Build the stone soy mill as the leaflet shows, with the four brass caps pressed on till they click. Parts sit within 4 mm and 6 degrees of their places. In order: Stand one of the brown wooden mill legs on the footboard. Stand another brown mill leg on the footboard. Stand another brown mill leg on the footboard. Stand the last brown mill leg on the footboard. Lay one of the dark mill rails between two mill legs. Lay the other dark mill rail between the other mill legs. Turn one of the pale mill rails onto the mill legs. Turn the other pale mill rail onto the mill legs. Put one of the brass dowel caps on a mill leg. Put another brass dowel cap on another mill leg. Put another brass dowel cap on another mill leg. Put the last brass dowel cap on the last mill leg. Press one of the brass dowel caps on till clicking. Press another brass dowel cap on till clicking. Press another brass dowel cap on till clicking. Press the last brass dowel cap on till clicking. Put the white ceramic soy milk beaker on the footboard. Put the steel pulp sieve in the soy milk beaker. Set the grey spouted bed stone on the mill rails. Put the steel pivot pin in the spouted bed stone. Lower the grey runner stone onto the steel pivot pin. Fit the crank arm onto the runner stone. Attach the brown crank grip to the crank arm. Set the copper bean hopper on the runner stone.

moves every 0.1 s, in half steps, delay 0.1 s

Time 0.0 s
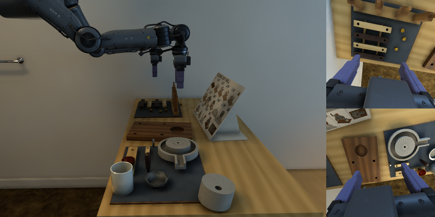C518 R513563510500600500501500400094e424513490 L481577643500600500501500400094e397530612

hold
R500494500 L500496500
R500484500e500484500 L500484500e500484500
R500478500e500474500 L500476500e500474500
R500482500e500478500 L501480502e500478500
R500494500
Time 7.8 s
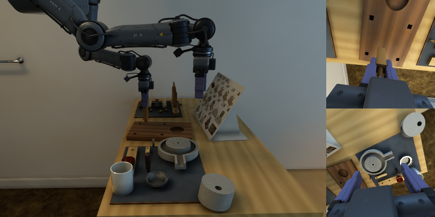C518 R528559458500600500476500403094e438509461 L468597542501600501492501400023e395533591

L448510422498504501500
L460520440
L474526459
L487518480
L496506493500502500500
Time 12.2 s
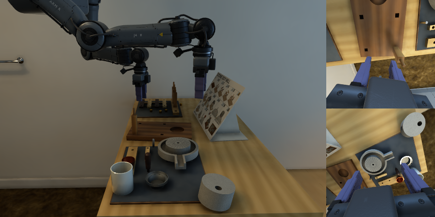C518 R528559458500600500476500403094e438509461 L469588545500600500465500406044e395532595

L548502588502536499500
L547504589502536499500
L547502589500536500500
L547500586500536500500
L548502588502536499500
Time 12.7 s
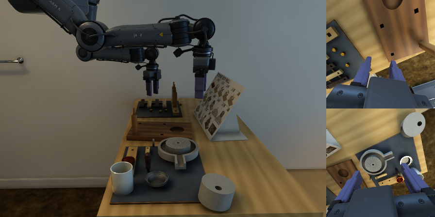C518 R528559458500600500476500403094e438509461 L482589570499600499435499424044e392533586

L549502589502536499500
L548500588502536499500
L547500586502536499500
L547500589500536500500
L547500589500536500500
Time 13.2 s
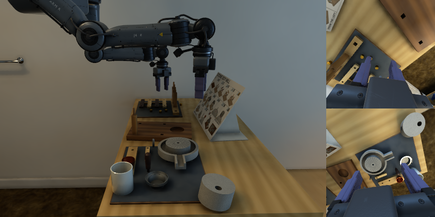C518 R528559458500600500476500403094e438509461 L495589594500600500413500450044e404534581

L548502588502536499500
L548502588502534499500
L546500587500534500500
L546500587500534500500
L543500579502532499500
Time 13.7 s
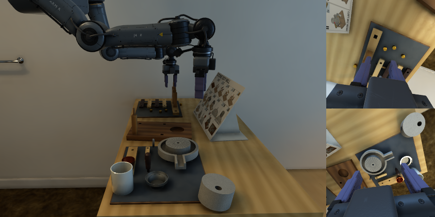C518 R528559458500600500476500403094e438509461 L508590619499600500402499482044e422532586

L535500563502526499500
L522500543500518500500
L510500520
hold
hold
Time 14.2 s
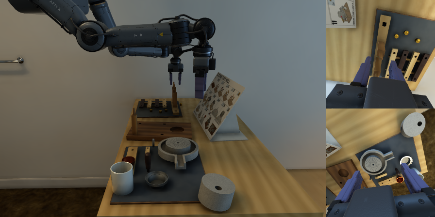C518 R528559458500600500476500403094e438509461 L514590631499600500400499500044e433529595

hold
hold
L500518500
L500538500500498500500
L497548499
L500550500
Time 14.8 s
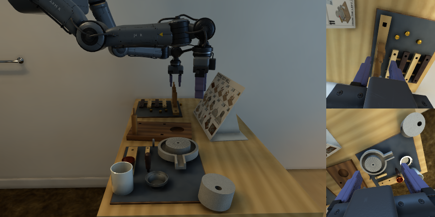C518 R528559458500600500476500403094e438509461 L514594631500600500400500499044e433528596

L500550500
L500544500
L500534500
L500524500
L500512500
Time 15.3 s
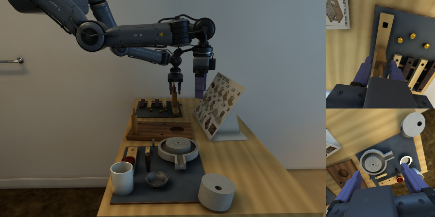C518 R528559458500600500476500403094e438509461 L514607631499600500400499499044e434527600

L500504500
hold
L500500500500500500460
L500500500500500500460
L500500500500500500460
hold
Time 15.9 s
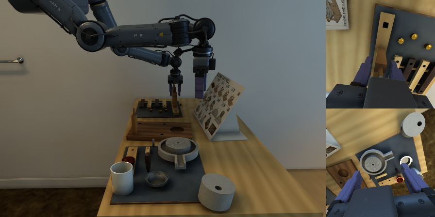C518 R528559458500600500476500403094e438509461 L514608631500600500400500499044e434527600

L500500500500500500467
hold
hold
hold
L501472497
L498448489
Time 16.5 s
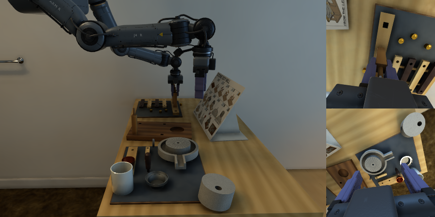C518 R528559458500600500476500403094e438509461 L514607631499600500400499499023e434527600

L491452456
L484468418500502500500
L480484397500504500500
L477494396500504500500
L478498398
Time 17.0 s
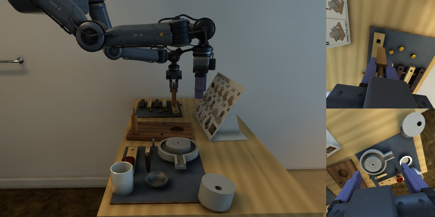C518 R528559458500600500476500403094e438508461 L510597610500600501400500501023e423532589

L479500395498502501500
L480500394498504501500
L480500397
L478500398500504500500
L478500398
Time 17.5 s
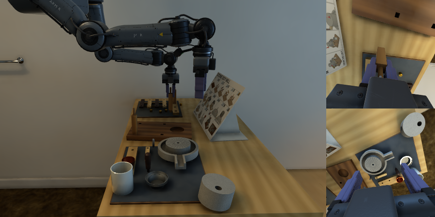C518 R528559458500600500476500403094e438508461 L505597584500600500400500503023e416533583

L480500397498504501500
L480500397
L479500395500502500500
L479500395500504500500
L481500399
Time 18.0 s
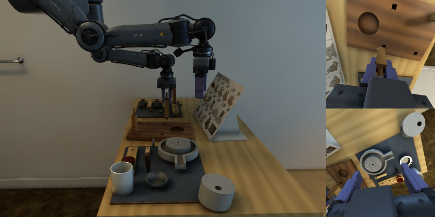C518 R528559458500600500476500403094e438509461 L499597555500600501400500506023e413534581

L481500399498502501500
L478506402498504501500
L481512410
L486520433500502500500
L491524456
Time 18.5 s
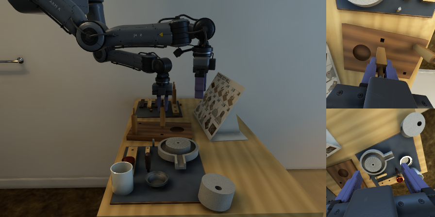C518 R528559458500600500476500403094e438509461 L493600527499600501400499509023e419533575

L496516479
hold
hold
hold
hold
hold
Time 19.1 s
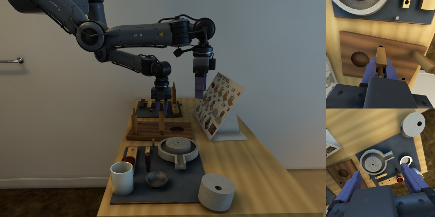C518 R528559458500600500476500403094e438509461 L493602524499600500400499510023e420533574

L500504500499500498500
L500508500
L500510500
L502510499500498500500
L502510499
L500510500
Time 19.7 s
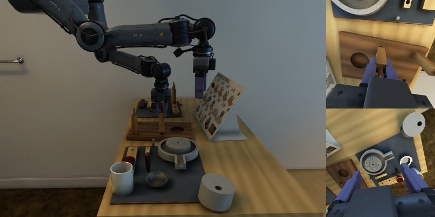C518 R528559458500600500476500403094e438509461 L493604524500600500400500509023e420533575

L500510500
L500508500
L500508500
L500510500
L500510500
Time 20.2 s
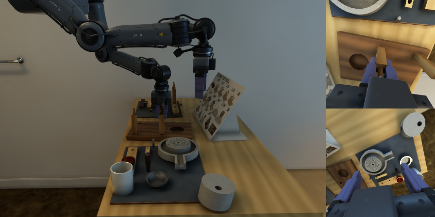C518 R528559458500600500476500403094e438509461 L493607524500600500400500509023e421532574

L500508500
L500504500
L500502500
hold
hold
L500502500500500500512
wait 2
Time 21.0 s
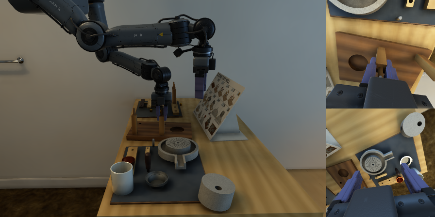C518 R528559458500600500476500403094e438509461 L493609524500600500400500509023e421532574

hold
hold
hold
L500486500
L500458500
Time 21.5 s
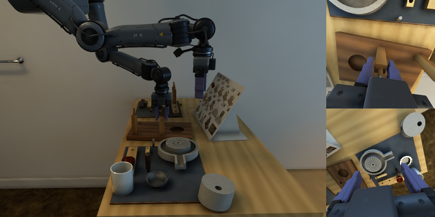C518 R528559458500600500476500403094e438509461 L493608524500600500400500509035e421532574

L500430504
L502412511
L506422536500500500509
L512454575
L516482601500498500500
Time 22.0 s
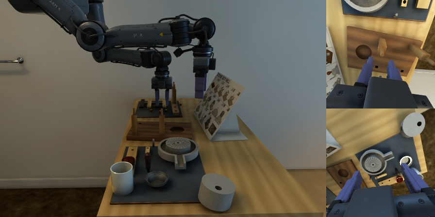C518 R528559458500600500476500403094e438509461 L494590530500600500400500509035e416533575

L518494607500496500500
L518498607
L518500607
L518502607500498500500
L520502606502496499500
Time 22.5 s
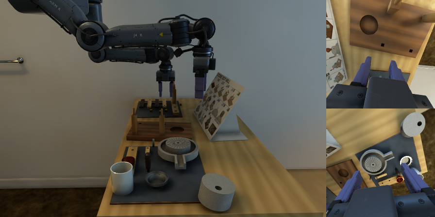C518 R528559458500600500476500403094e438509461 L499588560500600499400500507044e411534578

L520502606
L518502607501498502500
L518502607501498502500
L520500606502498499500
L518500607502496499500
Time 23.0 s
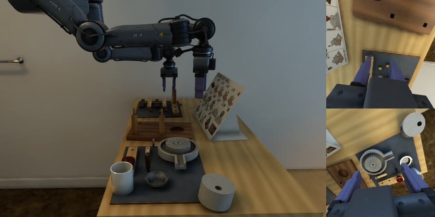C518 R528559458500600500476500403094e438509461 L504589589500600499400500504044e414533580

L518502607
L520502606500498500500
L520500606500498500500
L518500607502498499500
L518502607502496499500
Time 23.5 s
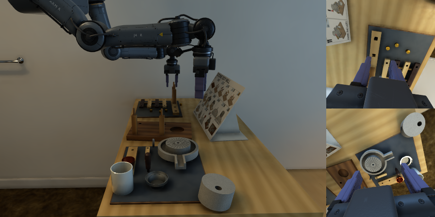C518 R528559458500600500476500403094e438509461 L509589619500600499400500502044e424532587

L518502607
L520500606
L517500594500498500500
L513500572
L507500545502498499500
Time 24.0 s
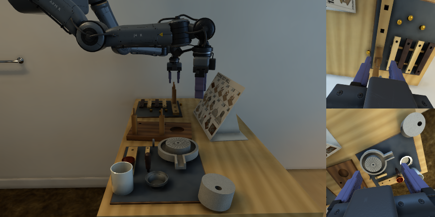C518 R528559458500600500476500403094e438509461 L513590647500600499400500500044e436526602

L503500519
hold
hold
hold
L499518498
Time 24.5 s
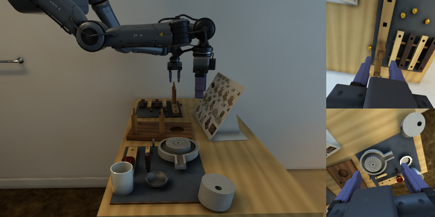C518 R528559458500600500476500403094e438509461 L514590651500600500400500499044e438524606

L499536498
L499546498e502498506
L500550500e506496506
L500548500
L500544500
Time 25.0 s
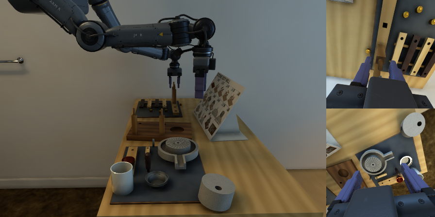C518 R528559458500600500476500403094e438508461 L514601651500600500400500499044e438523608

L500536500
L502526499
L501512502
hold
hold
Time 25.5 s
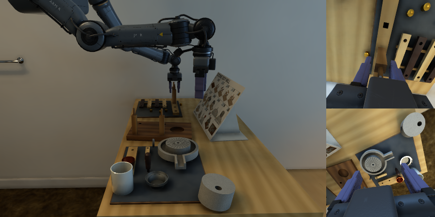C518 R528559458500600500476500403094e438508461 L514608651500600500400500499044e440521610

L499500498500500500460
L499500498500500500460
L500500500500500500460
L500500500500500500460
hold
hold
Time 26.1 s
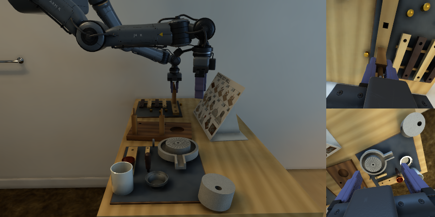C518 R528559458500600500476500403094e438508461 L514608651500600500400500499023e440522610

hold
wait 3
L500474500
L496450493
L480452465500502500500
L462466432
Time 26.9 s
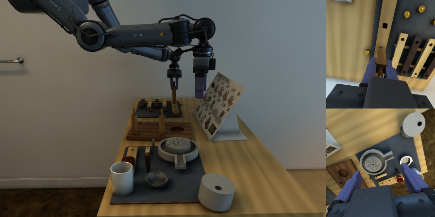C518 R528559458500600500476500403094e438508461 L513601649501600500400501499023e438523608

L448484414499502503500
L446494411499504503500
L449498412498504501500
L448500410
L449502412500502500500
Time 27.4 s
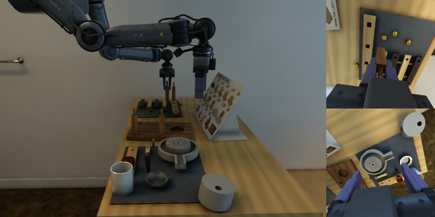C518 R528559458500600500476500403094e438508461 L500597626500600500400500502023e421532591

L449502412500504500500
L447500413
L449500412498504501500
L450502413
L450500413500502500500
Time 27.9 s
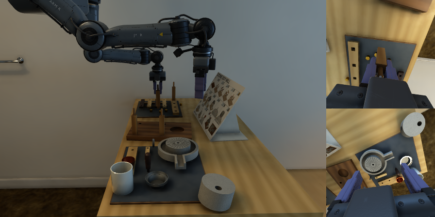C518 R528559458500600500476500403094e438508461 L486597601500600500400500505023e401534580

L449500412500504500500
L449500412
L451502415
L451502415498502501500
L451506419498504501500
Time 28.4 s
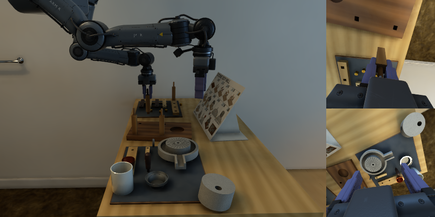C518 R528559458500600500476500403094e438508461 L471598577500600500400500507023e384531583

L456512426499504498500
L467522445
L479526463
L491516482
L498506494
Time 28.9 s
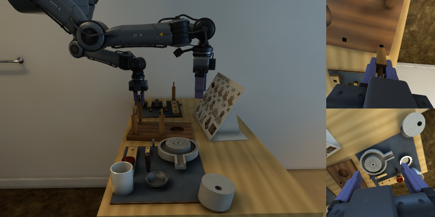C518 R528559458500600500476500403094e438508461 L462602561501600500400501509023e380529594

hold
hold
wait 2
L500502500501500502500
L499506498
L501510497
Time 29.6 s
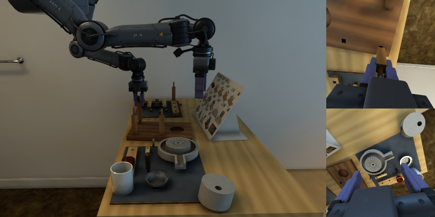C518 R528559458500600500476500403094e438508461 L462603561500600500400500509023e381529594

L500510500
L500508500500498500500
L500508500
L500510500
L500510500e499502491
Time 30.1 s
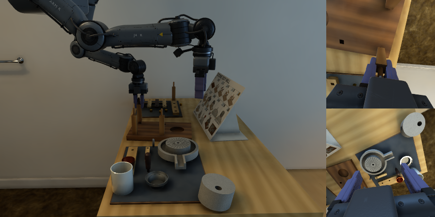C518 R528559458500600500476500403094e438508461 L462605561500600500400500508023e382529595

L500510500e499502491
L500508500e502500499
L501508502e503500498
L500508500e506502501
L500506500e505502504
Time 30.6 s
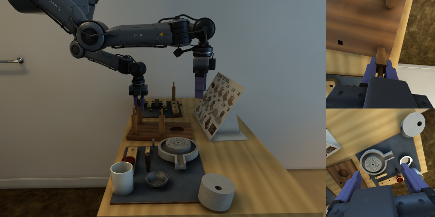C518 R528559458500600500476500403094e438509461 L462608561500600500400500508023e382529594

Le502500499
hold
hold
hold
L500502500500500500512
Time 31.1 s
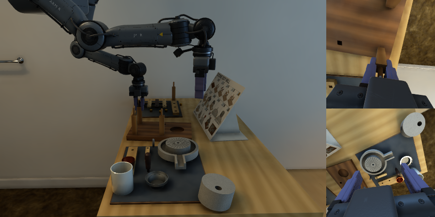C518 R528559458500600500476500403094e438508461 L462608561500600500400500508023e382529594

hold
hold
hold
L500500500
hold
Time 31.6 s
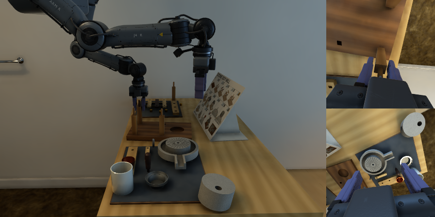C518 R528559458500600500476500403094e438509461 L462609561500600500400500508035e382529594

L500484500
L500460500
L501434502
L504414507
L520424528500500500509
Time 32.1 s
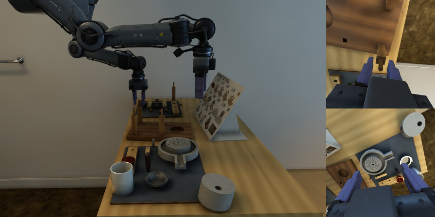C518 R528559458500600500476500403094e438508461 L463598561500600500400500508035e380529593

L544452558500498500500
L558478577
L561492582501498502500
L562498584501496502500
L563500585
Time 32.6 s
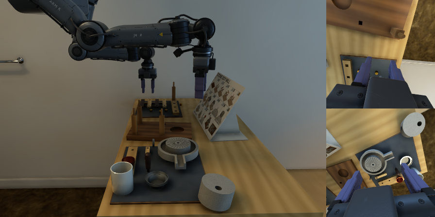C518 R528559458500600500476500403094e438509461 L476588579499600500400499507044e384531580

L562502586502498499500
L558502589502496499500
L555502591
L552502590502498499500
L549500592502496499500
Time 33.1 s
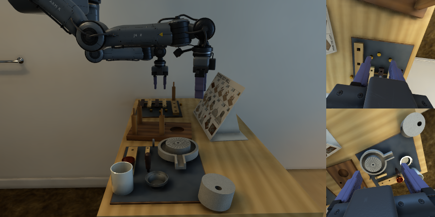C518 R528559458500600500476500403094e438509461 L492589603499600500400499504044e403534578

L545500594
L542500596500498500500
L538500597500496500500
L534502599
L531502598502498499500
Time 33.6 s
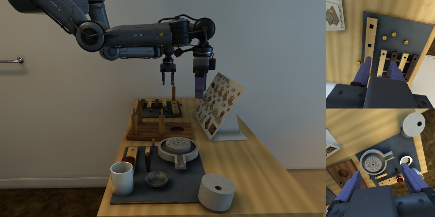C518 R528559458500600500476500403094e438509461 L503589630499600499400499501044e422532588

L528500601502496499500
L525500600
L526500602500498500500
L525500600500496500500
L522500590
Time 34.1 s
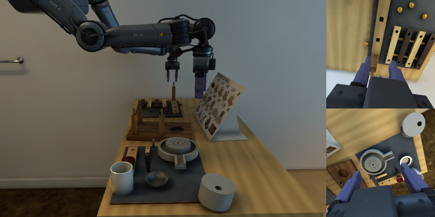C518 R528559458500600500476500403094e438509461 L511590658499600499400499498044e436525606

L515500569502498499500
L510500541
L505502516
hold
hold
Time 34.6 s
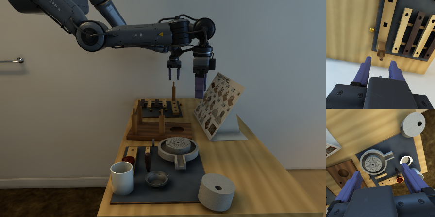C518 R528559458500600500476500403094e438509461 L514590671500600500400500497044e444516618

hold
L497518499500504500500
L497536499500506500500
L497546499
L500548500
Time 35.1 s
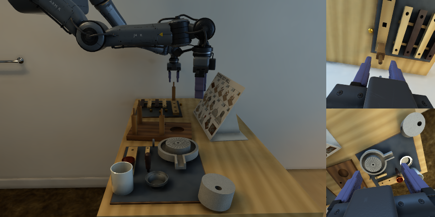C518 R528559458500600500476500403094e438508461 L514595671500600500400500499044e444515619

L502548499
L502544499e524480508
L500536500e523480507
L500526500e520480509
L501512502e512488504
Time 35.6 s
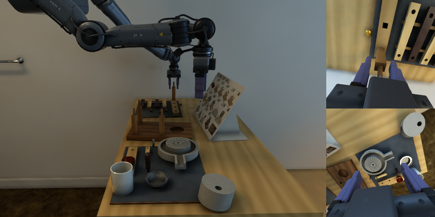C518 R528559458500600500476500403094e438509461 L513607671500600500400500499044e450509623

hold
hold
L500500500500500500460
L500500500500500500460
L500500500500500500460
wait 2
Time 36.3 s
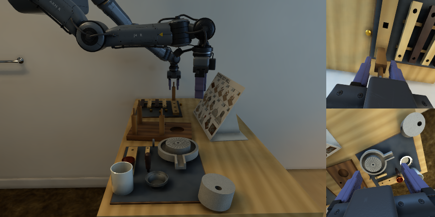C518 R528559458500600500476500403094e438509461 L514608671500600500400500499043e452508623

L500500500500500500472
hold
hold
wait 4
L500474500
L500450493
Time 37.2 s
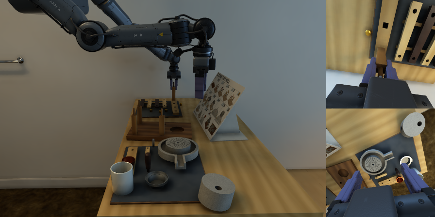C518 R528559458500600500476500403094e438509461 L514606671500600500400500499023e450510622

L493454459500502500500
L487466423
L480482401498502501500
L481492399498504501500
L484498399
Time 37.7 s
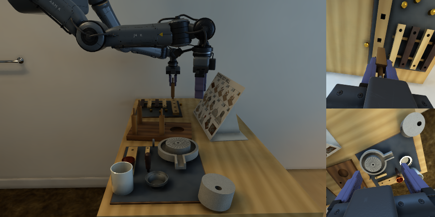C518 R528559458500600500476500403094e438509461 L511597654500600500400500501023e438523610

L484502396500502500500
L484502396500502500500
L484500399
L485500401498504501500
L485502401
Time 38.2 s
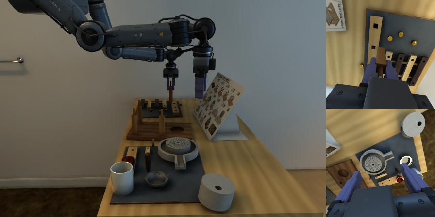C518 R528559458500600500476500403094e438509461 L507597626500600500400500503023e425531593

L485502401500502500500
L485500401500502500500
L484500399500504500500
L484500399
L485500401498502501500
